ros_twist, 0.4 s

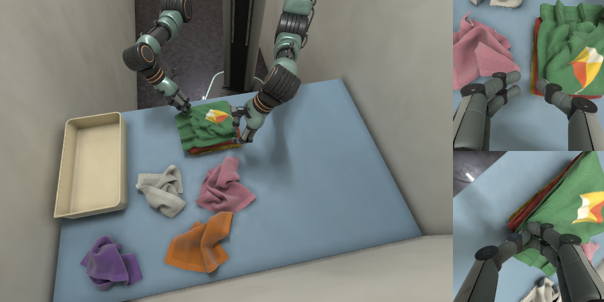R 552 -73 75, 6 46 -88, 12 87 47, 0, tips 0 -6 146, 12 6 148, -12 6 147. L 633 154 140, 21 -38 -90, -88 -48 0, 21, tips 0 20 145, 12 -19 146, -12 -18 146. Base. Camera 963 215 760, -38 -11 -92, -27 96 0

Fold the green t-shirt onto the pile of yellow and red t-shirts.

right_twist: {linear: {x: 0.000, y: 0.000, z: 0.000}, angular: {x: 0.00, y: 0.00, z: 0.00}}
right_gripper: {position: 0.001}
right_thumb: {thumb_x: 0.000, thumb_y: 0.000, thumb_z: 0.000}
right_index: {index_x: 0.000, index_y: 0.000, index_z: 0.000}
right_middle: {middle_x: 0.000, middle_y: 0.000, middle_z: 0.000}
left_twist: {linear: {x: 0.001, y: -0.114, z: -0.011}, angular: {x: 0.03, y: -0.07, z: -0.24}}
left_gripper: {position: 0.022}
left_thumb: {thumb_x: 0.000, thumb_y: 0.000, thumb_z: 0.000}
left_index: {index_x: 0.000, index_y: 0.000, index_z: 0.000}
left_middle: {middle_x: 0.000, middle_y: 0.000, middle_z: 0.000}
cmd_vel: {linear: {x: 0.000, y: 0.000}, angular: {z: 0.000}}
